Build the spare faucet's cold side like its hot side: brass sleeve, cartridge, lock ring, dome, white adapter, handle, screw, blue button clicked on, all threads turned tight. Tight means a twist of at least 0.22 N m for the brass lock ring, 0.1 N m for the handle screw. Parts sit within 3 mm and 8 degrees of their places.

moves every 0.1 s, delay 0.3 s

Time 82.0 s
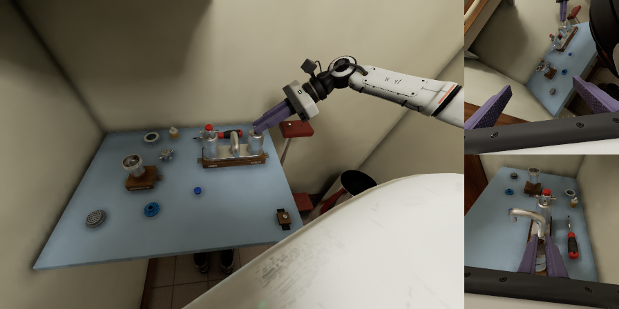C548 R518591360422562493491500600015e614544304 L414543224518538591570560461128e408592162 E470548

hold
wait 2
R499489500500501500500
R497479500499503500528
R486476499499508500500
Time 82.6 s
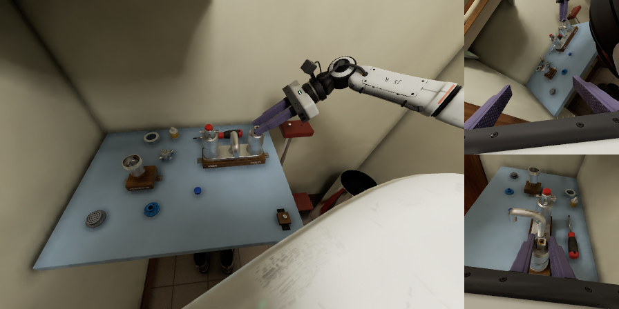C548 R518591360422562493491500600029e614544304 L414543224518538591570560461128e408592162 E470548

R473476498500513500500
R463481497500516500500
R456486497500517501500
R452492497500517501500
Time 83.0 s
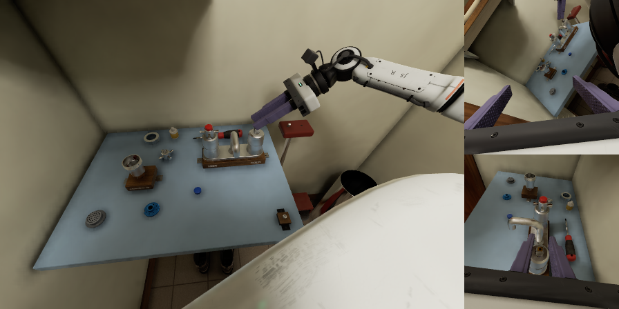C548 R513583360422562499500501600050e615542303 L414543224518538591570560461128e408592162 E470548

R451496498500517501500
R452501500500517501500
R453505501500517501500
R453509501500518501500e456524526
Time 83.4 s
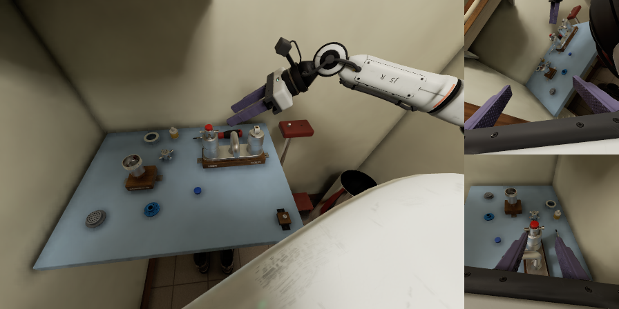C548 R493577359424562519525500597057e608547310 L414543224518538591570560461128e408592162 E470548

R454513502501518501500e449524524
R456517503501517501500e445527518
R458520502501517501500
R461525501501516501500
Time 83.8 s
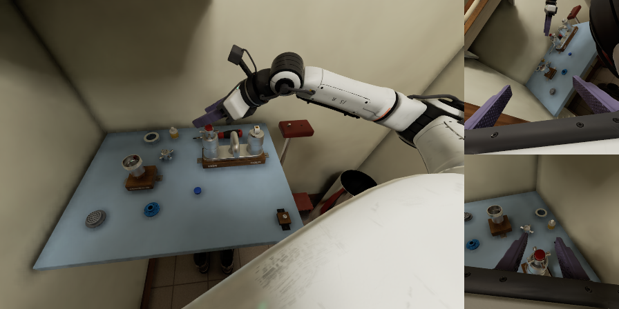C548 R472580359431561538549501587057e588558322 L414543224518538591570560461128e408592162 E470548

R463528501500516500500
R469528501500514500500
R475528500501512500500e462513495
R480529500501511500500e469488506
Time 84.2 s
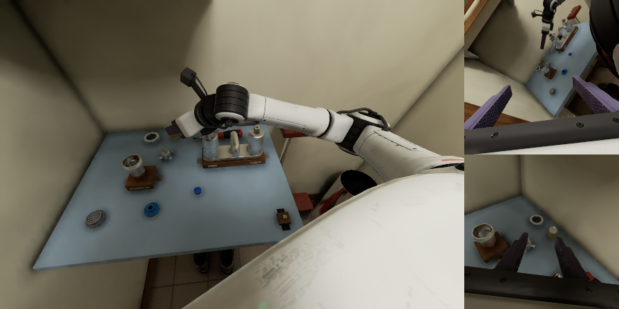C548 R453590359441560555569501573057e562570325 L414543224518538591570560461128e408592162 E470548

R483530500500511500500e471468514
R489529501500510500500e474468511
R495525501500507500500e480480505
R499517500500505500500e486490501
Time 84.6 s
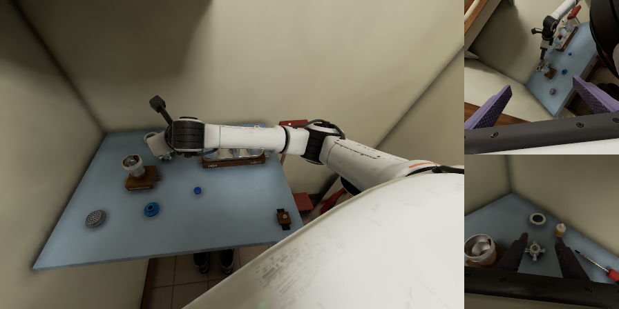C548 R441604359454559566582500557057e546566327 L414543224518538591570560461128e408592162 E470548

R500509500e495496500
R500502500e499499500
Re502499501
hold
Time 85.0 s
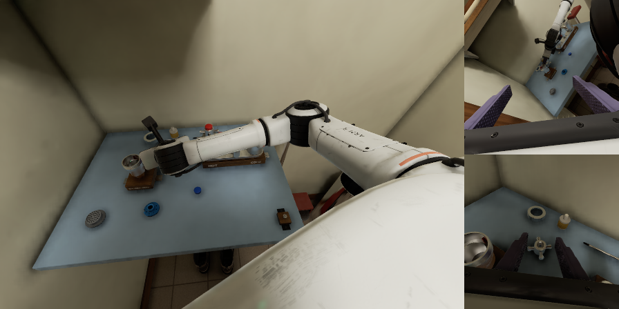C548 R439611359459558570587500550057e540561328 L414543224518538591570560461128e408592162 E470548

hold
R497506504
R494511508500500500462e496500499
R496513506e496497500
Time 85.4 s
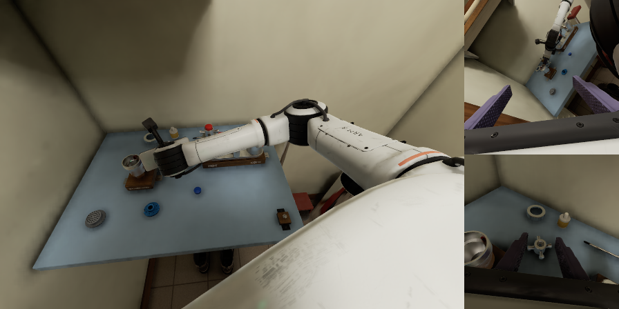C548 R440612360459559570586500550057e540561328 L414543224518538591570560461128e408592162 E470548

R499510503e497497500
R500506500e499499500
hold
hold
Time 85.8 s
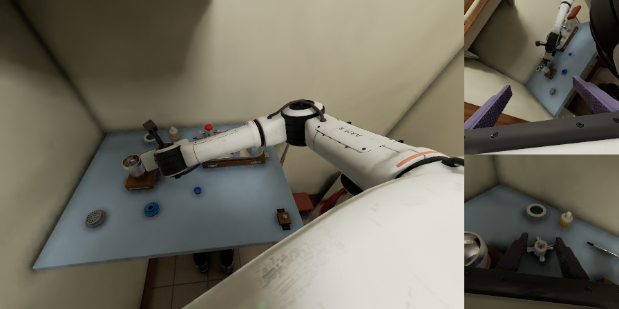C548 R438616362459559570586500550057e538560328 L414543224518538591570560461128e408592162 E470548

hold
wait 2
R500488500500499500500
R502475500500497500500
R507464500500495500500
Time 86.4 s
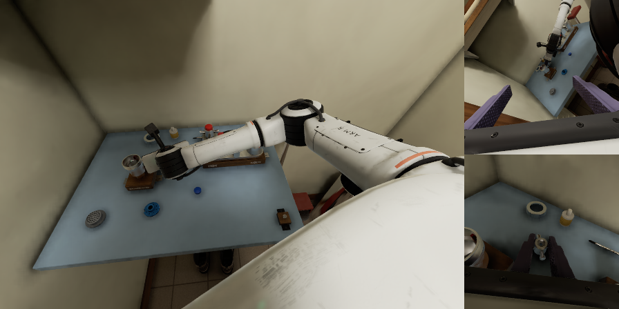C548 R438617362459559570586500550028e538560328 L414543224518538591570560461128e408592162 E470548

R513458501500493499500
R520456502500491499500e535470510
R525457503500490500500e541471507
R529459504500489500500e549473503
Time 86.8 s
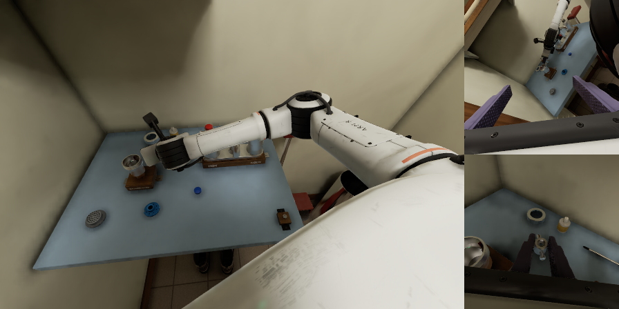C548 R441602362455559567582499557028e545553331 L414543224518538591570560461128e408592162 E470548

R532462505500489500500
R536466505500488499500
R539469505500487499500
R542474505500487500500
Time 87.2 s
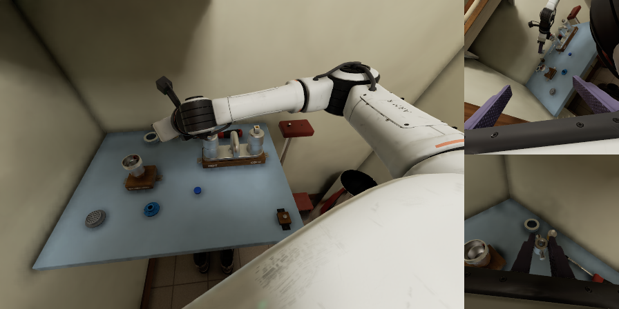C548 R454583364444559558572499569028e566540332 L414542224518538591570560461128e407591162 E470548

R545480505500487500500e557488474
R547484503500487500500e552490470
R549488501500487500500
R549492499500488500500
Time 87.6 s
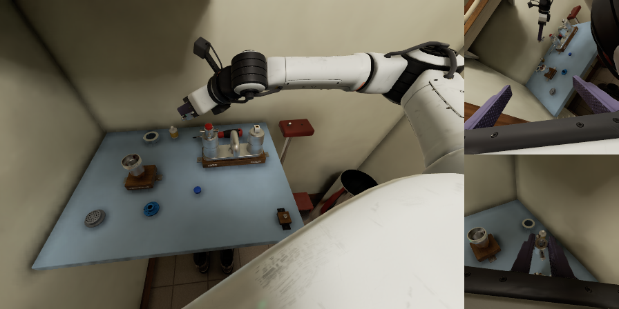C548 R473572365434559546557499582028e592534323 L414542224518538591570560461128e407592162 E470548

R550494497500488500500
R550497495500487500500
R549500494499488499500
R544503493499488499500
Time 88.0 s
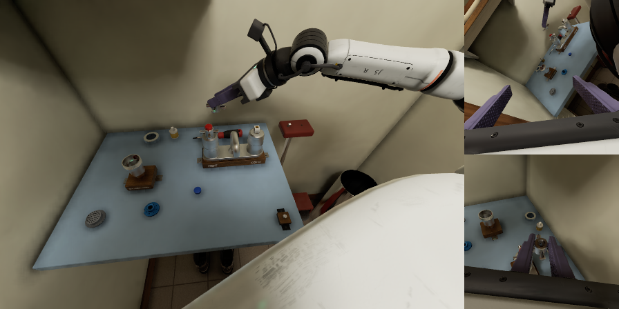C548 R492568365427559535542499591028e611534308 L414543224518538591570560461128e408592162 E470548

R537505492499489500500
R526506494499491500500
R515506495499492500500
hold
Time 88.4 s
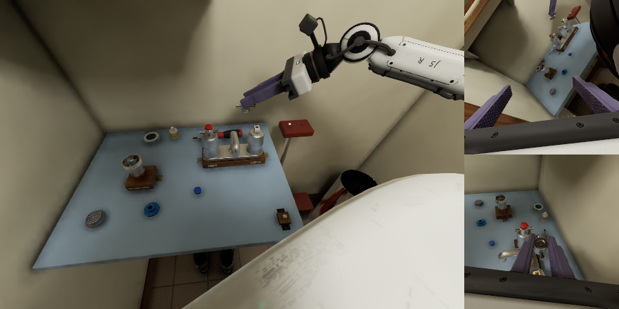C548 R513568362422559521526499597028e620535295 L414543224518538591570560461128e408592162 E470548

hold
hold
R500500500
R500502500
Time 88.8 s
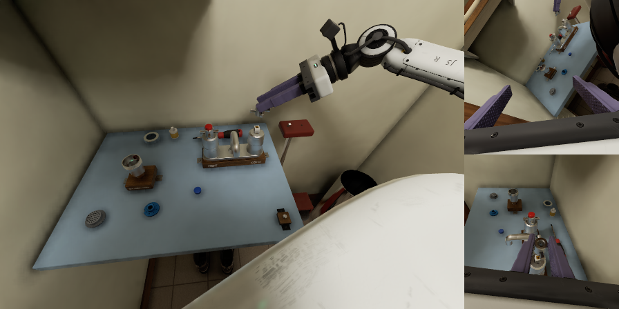C548 R518570361420558513517501599028e621536294 L414543224518538591570560461128e408592162 E470548

R500510500
R499518501500500499500
R499521501
R500518500
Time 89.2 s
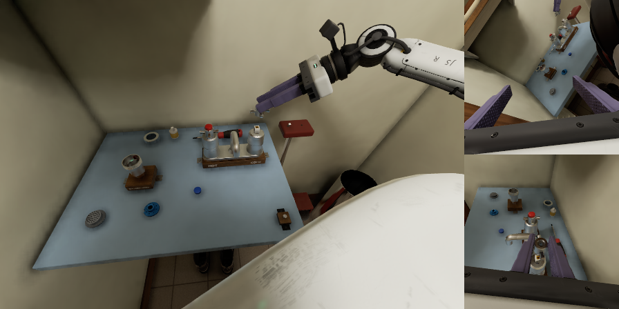C548 R518570361420559514517501599028e621536294 L414543224518538591570560461128e408592162 E470548

R500514500
R500510500
R500508500
R500507500
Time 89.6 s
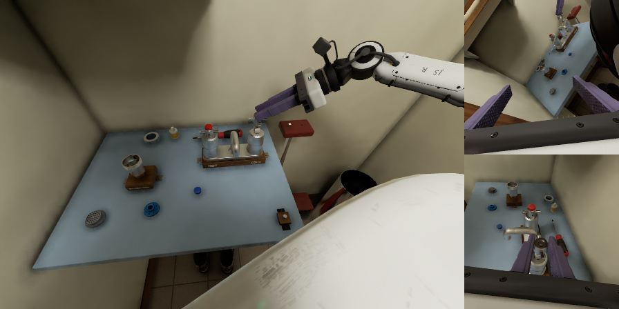C548 R518580361421559513517500599028e621536295 L414543224518538591570560461128e408592162 E470548

R500507500500499500500
R500508500
R501509500500498500500
R501510500500497500500
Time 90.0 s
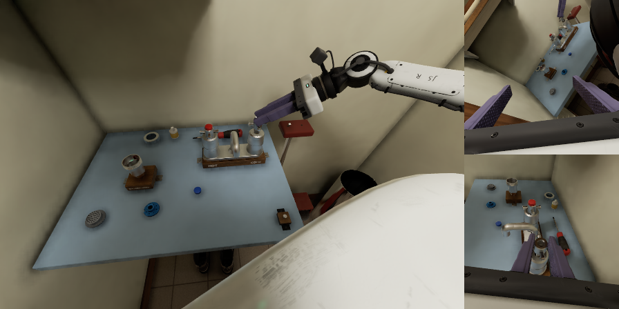C548 R518583361421559513517500599028e620536295 L414543224518538591570560461128e408592162 E470548

R500507500500497500500
hold
R500501500500500500500
hold
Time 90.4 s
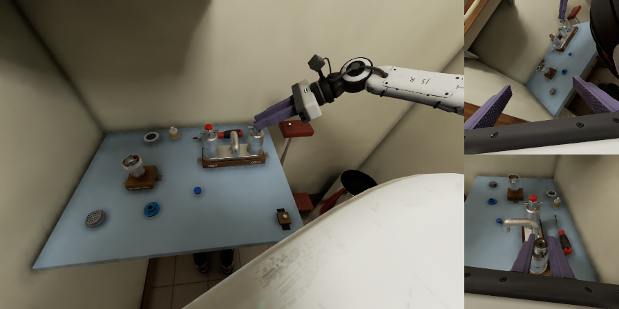C548 R518587361420559510513500599028e620536297 L414543224518538591570560461128e408592162 E470548

R500501500500500500516
hold
hold
hold
hold
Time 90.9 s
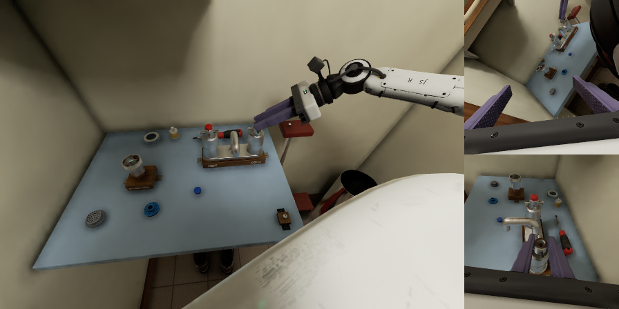C548 R518587361420559510513500599031e620536297 L414543224518538591570560461128e408592162 E470548

hold
R500489498
R502479493501498499493
R507481477502495498500
R512491461501493498500
